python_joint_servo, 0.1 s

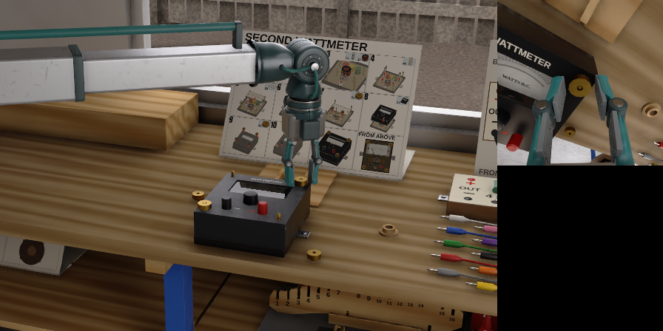R joints -31 89 281 281 0 -89 -87, 924 528 85, 0 0 -100, 88 48 0, 34. Torso joints 607. Base. Camera 1167 -916 702, -22 90 -38, 97 24 1
arm.servo_j([-0.543, 1.547, 0.281, 0.281, 0.003, -1.550, -1.526])
arm.gripper.move(0.034)
torso.move(0.607)
base.move(0.000, 0.000, 0.000)

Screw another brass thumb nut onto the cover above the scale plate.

arm.servo_j([-0.544, 1.547, 0.281, 0.281, 0.000, -1.551, -2.206])
